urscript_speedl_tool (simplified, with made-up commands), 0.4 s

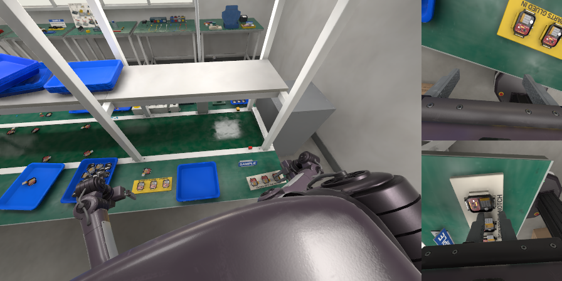R 387 782 298, -36 93 -8, 23 0 -97, 24. L -430 719 158, 0 100 0, 94 0 35, 110. Base. Camera 825, 0 81 59, 100 0 0

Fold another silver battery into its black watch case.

right: speedl(in_tool([-0.017, -0.018, 0.012, 0.01, -0.44, 0.03]), a=5)
right: rq_move(199)
left: speedl(in_tool([-0.001, 0.003, -0.001, 0.00, 0.00, 0.00]), a=5)
left: rq_move(0)
set_base([0.000, 0.000, 0.000])
